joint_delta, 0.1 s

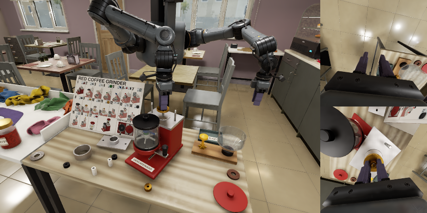R joints -51 144 45 103 -65 26 76, 500 -262 989, -1 -1 -100, -97 26 0, 21. L joints 107 23 -121 65 -75 25 -4, 619 241 948, 0 0 -100, 71 -71 0, 34. Torso joints 358. Base. Camera 1089 -600 1344, -77 42 -47, 48 88 1

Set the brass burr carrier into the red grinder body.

R495501499499504496501494 L500500500499500500500500 B500500500
